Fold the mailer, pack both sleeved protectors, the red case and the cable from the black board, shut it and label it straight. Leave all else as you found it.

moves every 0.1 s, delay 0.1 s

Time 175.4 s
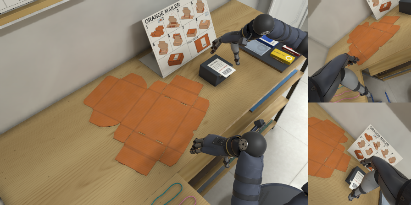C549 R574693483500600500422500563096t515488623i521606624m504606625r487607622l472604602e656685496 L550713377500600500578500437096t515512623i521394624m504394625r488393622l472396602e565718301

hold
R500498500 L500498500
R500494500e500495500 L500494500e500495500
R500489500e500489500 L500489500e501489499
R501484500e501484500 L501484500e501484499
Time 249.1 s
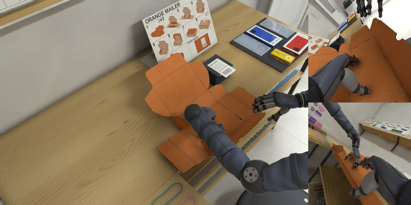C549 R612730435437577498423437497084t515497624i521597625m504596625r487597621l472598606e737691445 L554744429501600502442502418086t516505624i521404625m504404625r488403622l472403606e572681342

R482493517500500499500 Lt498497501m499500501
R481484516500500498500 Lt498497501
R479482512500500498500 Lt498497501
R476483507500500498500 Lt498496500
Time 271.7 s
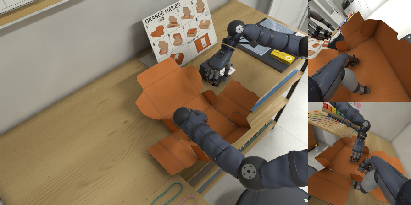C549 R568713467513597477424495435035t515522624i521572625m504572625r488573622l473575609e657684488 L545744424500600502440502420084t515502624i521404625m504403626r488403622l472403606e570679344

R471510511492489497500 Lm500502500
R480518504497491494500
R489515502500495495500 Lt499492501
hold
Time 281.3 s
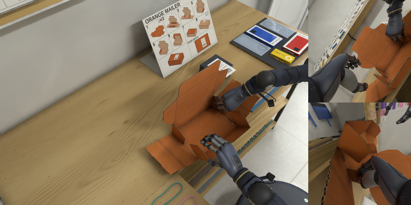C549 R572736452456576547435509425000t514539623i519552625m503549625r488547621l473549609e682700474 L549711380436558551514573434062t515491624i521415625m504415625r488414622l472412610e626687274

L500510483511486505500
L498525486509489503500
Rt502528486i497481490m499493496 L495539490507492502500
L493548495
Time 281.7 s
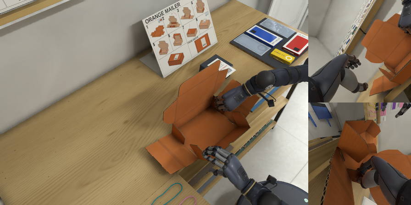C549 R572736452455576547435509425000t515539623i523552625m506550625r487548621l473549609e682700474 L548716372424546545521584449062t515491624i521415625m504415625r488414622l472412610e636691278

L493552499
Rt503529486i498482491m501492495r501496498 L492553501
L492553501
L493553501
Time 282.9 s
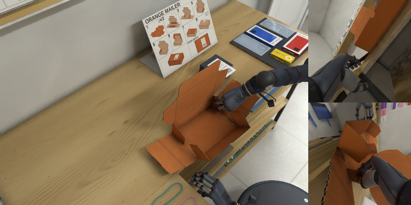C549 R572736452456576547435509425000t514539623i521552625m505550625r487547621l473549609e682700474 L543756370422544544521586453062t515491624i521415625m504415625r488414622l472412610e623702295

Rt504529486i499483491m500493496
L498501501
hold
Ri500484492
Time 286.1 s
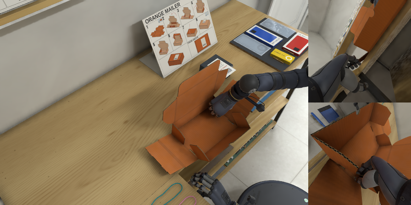C549 R570743449496587550424529443000t515536624i521550624m504548624r488547621l473549609e663702464 L543757370422544544521585453062t515491624i521415625m504415625r488414622l472412610e623702295

R502506497506500498500 L484500513
R501506497508500498500 L479499518500501500500
R501506497509500498500 L479497518
R501506497509500498500 L485494513502501495500
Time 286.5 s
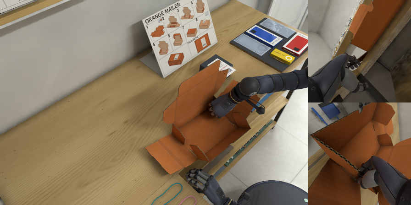C549 R570743449497583556424534445000t516536625i521550624m504548624r488547621l473549609e662702463 L537756375422543544521586453062t515491624i521415625m504415625r488414622l472412610e619703300

R501506497509500498500t502520493i500497500m501500500r500499500 L495491508505501490500
R502505498507500498500 L500491504508501486500
L501492505510501484500
Rm500498499r500499500 L502493506511500484500i500495500
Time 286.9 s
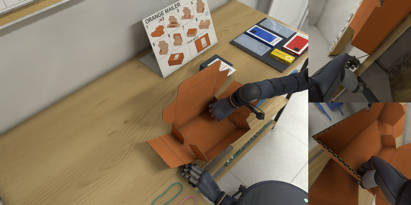C549 R570743448497576565424541449000t516535625i521550625m505548624r488546621l473549609e660703461 L534754379428550549531585458060t515491624i521418625m504415625r488414622l472412610e617702299

R501506500501500499500 L503495505511500484500
L504495503511501484500
L503495503511501484500
L503495504511501484500i501499500
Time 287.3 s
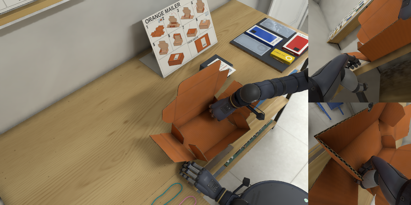C549 R570743448497576565424540449000t517535625i521550625m505547624r488545621l473549609e660703461 L536751381442556559551581472062t515491624i521415625m504415625r488414622l472412610e618701296

L502494504511501484500
L502494504511501484500
Rt500521492i500498499m500500499 L502494503511501484500
L502494503511501484500
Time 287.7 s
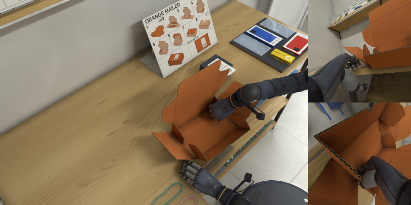C549 R570743448497576565424540449000t517535625i521549625m505547624r488545621l473549609e660703461 L538749383457558569569570485062t515491624i521415625m504415625r488414622l472412610e617699293

L501495503511501484500
L502495503511501484500i500499500e492494493
L502495503510501485500e492494493
L502495503510501485500e493494494
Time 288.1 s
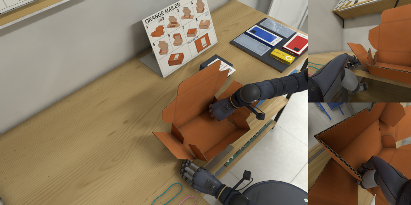C549 R570743448497576565424541449000t516535625i521550624m505547623r488545621l473549609e660703461 L540746385471553580584553495062t515491624i521414625m504415625r488414622l472412610e615697290

L501494503511500484500e493494495
L502495504511501484500
L502495503511501484500
L501497502508501488500
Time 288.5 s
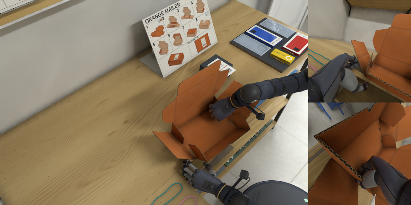C549 R570743448497576565424541449000t516535625i521550624m505547623r488545621l473549609e660703461 L541743386484544588595532501062t515491624i521414625m504415625r488414622l472412610e612694287

Li500501500
Rt499521492i500498500m500499500 L500500501
hold
hold
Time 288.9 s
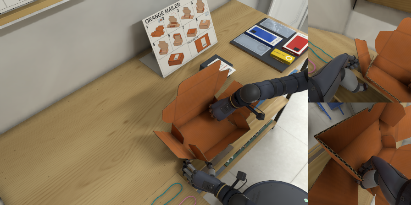C549 R570743448497576565424541449000t516535625i521550624m505547623r488545621l473549609e660703461 L542742387489539591598522502062t515491624i521414625m504415625r488414622l472412610e610693286

hold
hold
L500500502i501501500
Rt499522492i500499500
L500500501i501502500
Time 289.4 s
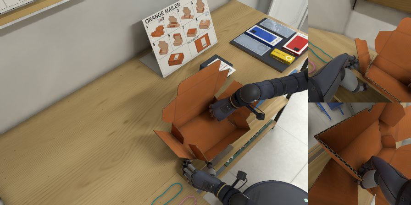C549 R570743448497576565424541449000t516535625i521550625m505547623r488545621l473549609e660703461 L542742387489539591597522502062t515491624i521414625m504415625r488414622l472412610e610693287

hold
hold
L497498502496501498500
L496495503492502497500
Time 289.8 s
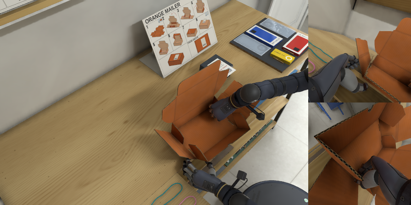C549 R570743448497576565424541449000t516535625i521550625m505547623r488545621l473549609e660703461 L542742387489540591598522502062t515491624i521415625m504415625r488414622l472412610e610693287

L496492507492504497500
Rt498522492i500501500 L496491507491505497500e545530532
L497491504487505496500i500500501e551533545
L499493499485504494500e531521537
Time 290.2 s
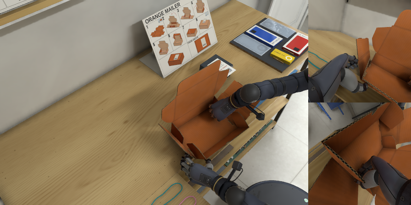C549 R570743448497576565424541449000t516535625i521550624m505547623r488545621l473549609e660703461 L541739389497552585598516493062t515492624i521416625m504415625r488414622l472412610e622700293

L498491501490505492500e503508518
L498490504497504492500e491501505
L498491504502500498500i500500499e499501503
L500493504503495506500e513503506
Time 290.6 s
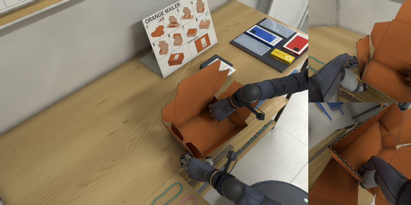C549 R570743448497576565424541449000t516535625i521550624m505547623r488545621l473549609e660703461 L541735389508561579599505486062t514492624i521415626m504415625r488414622l472412610e627706303

L501493504502492512500e523505511
L501493504501491515500e528506516
L501494504501490517500e528506519
L500494504501490518500t502500500e525504518
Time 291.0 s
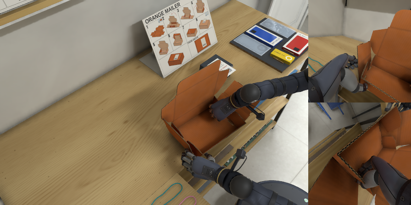C549 R570743448497576565424541449000t515535625i521551624m505547623r488545621l473549609e660703461 L540732390487559580597524498063t514492624i520414625m504415625r488414622l472412610e636708308

L500494504501491518500i501501500
Rt498521492i500499500m500498499 L501495505501492518500
L501496506501493518500t503498501
L501497506501494517500
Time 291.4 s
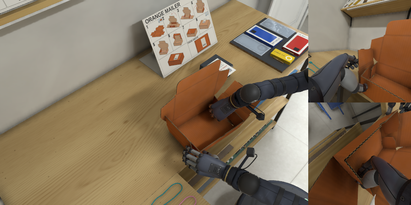C549 R570743448497576565424541449000t515535625i521551624m505547623r488545621l473549609e660703461 L540729391462551577587548510063t514493624i521415625m504415625r488414622l472412610e644709313

L501498504501497510500
Lt503498500
hold
hold
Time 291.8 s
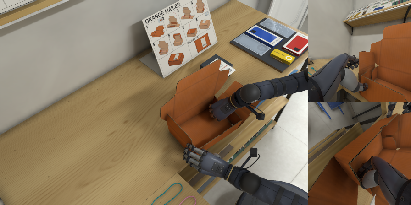C549 R570743448497575566424541449000t515535625i520551624m505547623r488545621l473549609e660703461 L540728392453546576580558514062t514492625i521415625m504415625r488414622l472412610e645709314

R502506501497500500500
R502506502493500501500 Li500501501
R502506502492500502500
R502507502492500502500 Lt503499500
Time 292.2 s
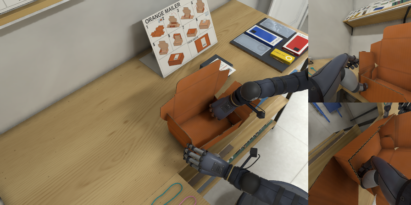C549 R570743448495579560423536447000t515536625i520550624m505546623r488545621l473549609e662703462 L540728392453546576580558514062t515492625i521414626m504415625r488414622l472412610e645709314

R502507502492500502500 Lt503499500
R502508503491500502500 L499501502500500501500
R502508503491500502500 L497500505498503507500i500502499
R502509503492500502500 L495498507496506512500
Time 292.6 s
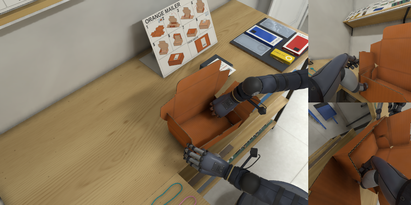C549 R571743449491586551422525443000t515536624i520550624m505547623r488545621l473549609e666703464 L540728393453545576579560513062t515491624i521414626m504415625r488414622l472412610e644709314

R502509502495500501500 L495498507494507514500
Rt502518494i500493498m500499500 L498498506494507514500i501500500
L502498505494507514500
L503498504494507515500t500499500
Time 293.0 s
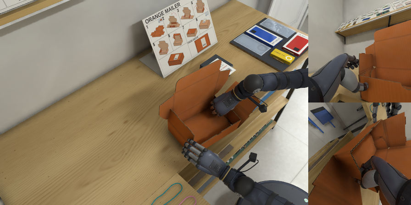C549 R571743449489588546421520442000t515536624i520550625m505548624r488545621l473549609e668703466 L539727395452542577565576500061t517491624i521416625m504415625r488414622l472412610e633707306

L503499504493506515500i501500500
L503498505494506514500i501500500
L502499504496504508500t499500500i501500500
Lt498500500
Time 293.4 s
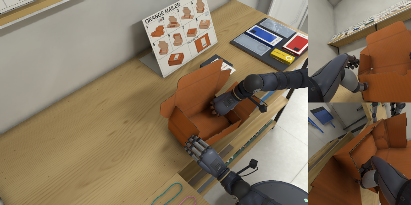C549 R571743449488588546421520442000t516535625i520549625m505547624r488545621l473549609e668703466 L540726396450539578548587487061t517491624i521415625m504415625r488414622l472412610e626705301

R502510502
hold
L499501503500501501500t498498500m500503500r500503500l500503500
L499502504498505506500t499489499i501506500r500506500l500506500
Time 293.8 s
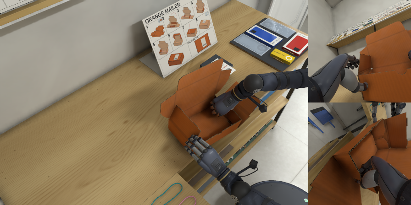C549 R571743449488588546421520442000t516535625i520549625m505547624r488545621l473549609e668703466 L541726396451539578547587487062t516491624i520414625m504415625r488415622l472412610e625704300

L500502504496508511500t500478498i500512500m500505500
L500502504495509514500t501473496i500515499m500506499
L500502505495510514500t501483497i501511499m500503499
L501502505494510514500t501490498i501511499m500506499r500507500l500507500
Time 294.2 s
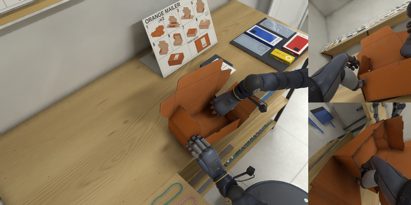C549 R571743449489588546421520442000t516535625i520549625m505547624r488545621l473549609e668703466 L541726396453536581531592477038t516474623i520421625m504421625r488420622l472418610e618702298

L501502505494510514500t500498500i501508500m500505500r500508500l500508500
L501502505493510513500t500502501i501504500r500508500l500507500
L501502506491510511500t500504502i501502500m500501501l500504500
L501503506490510511500t500505502i501501500
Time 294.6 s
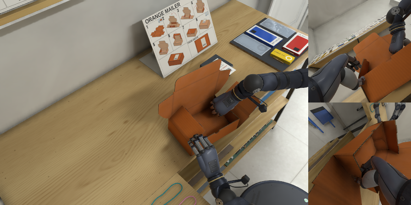C549 R571743449489588546421520442000t516535625i520549625m505547624r488545621l473549609e668703466 L542726397458535584508593465030t515471622i520426625m504426625r488429622l472426610e609698296

L501504505491510510500t500506501i501500500m500499500
L500504504495507506500t500506501m500499500
Li501500500
Lt500504500i501500500
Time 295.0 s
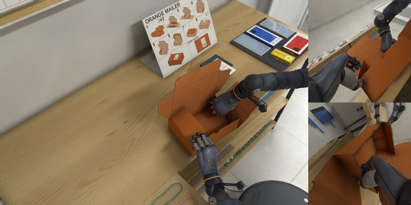C549 R571743449489588546421520442000t516535625i520549625m505547624r488545621l473549609e668703466 L543727398463539584493589455036t515476624i520425625m504425625r488430622l472428610e601694294

L499502503499500500500t500503500
hold
Li500499500
Lm500499500
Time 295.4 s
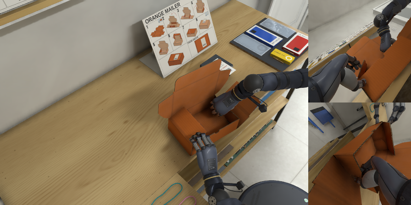C549 R571743449489588546421520442000t516535625i520549625m505547624r488545621l473549609e668703466 L543727398463539584492589455039t515479624i521425625m504425625r488430622l472428610e601694294

L498500503498498496500t500504500i500497500m500497500r500496500l500496500
L496498505495497492500t500509500i501494500m500493500r500490500l501492500
L496498506491496492500t500511500i501492500m500491500r500488500l500486500
L496499506488497495500t500510500i501493500r500489500
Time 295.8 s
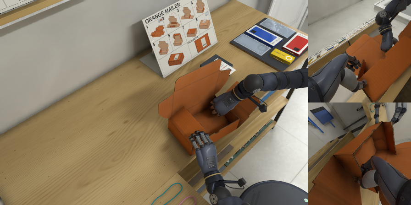C549 R571743449489588546421520442000t516535625i520549625m505547624r488545621l473549609e668703466 L542726399464546581500587451050t515485624i521420625m504420625r488423622l473422610e601693293

L497501505488499499500t500507500i500495500
L498501505490501501500i500497500l500498499
L500502506490503503500
L500502506490505506500t500500501
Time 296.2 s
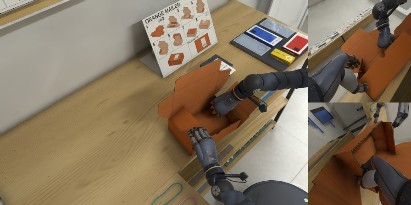C549 R571743449489588546421520442000t516535625i520549625m505547624r488545621l473549609e668703466 L541727401464559572501578437064t515494624i520413625m504415625r488415622l472413609e597689289

L501502506489507508500t500498501i501500501
L501503506489508509500i501501501
L500503504493506506500r500502500l500502500
Lt499491500i501505500m500502500r500505500l500505500
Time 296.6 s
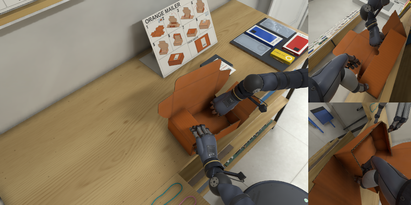C549 R571743449489588546421520442000t516535625i520549625m505547624r488545621l473549609e668703466 L542727402463566566486566426065t516494625i520413626m504415625r488415622l472412609e590682289

Lt499492500
hold
Li500505500m500501500l500501500
L499501502499500500500t499493500m500501500r500501500l500502500
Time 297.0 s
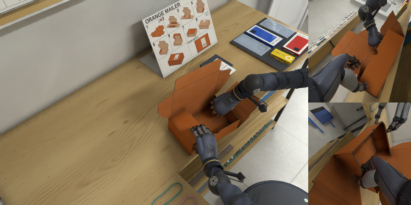C549 R571743449489588546421520442000t516535625i520549625m505547624r488545621l473549609e668703466 L542728402464566566485566426061t516491625i521414626m504417625r488419622l472417609e588681289

L498501504495502502500
L497503507488504505500m500501500r500502500
L497504509484503505500t500494499i501504500m500502500
L498505508482501504500t500496499r500502500l500502500
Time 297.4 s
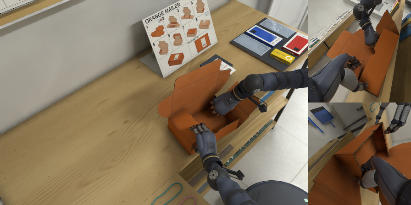C549 R571743449489588546421520442000t516535625i520550625m505547624r488545621l473549609e668703466 L542728403463572559480556419056t516489625i520417626m504418625r488421622l472419609e584677289

L498507507481499503500t500497500r500502500
L498507507481497502500t499499500
L497506505486497502500i500499500
Lt499500500
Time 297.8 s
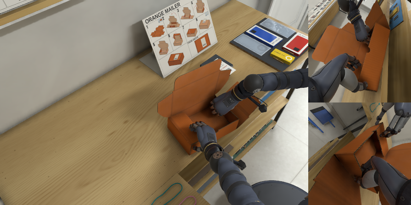C549 R571743449488588546421520442000t516536625i520550625m505547624r488545621l473549609e668703466 L542730405458583537480532407054t516488624i521419625m504419625r488423622l472421609e569662295

Lm500499500
L497503500499500499500
Lt499500500
L498502501
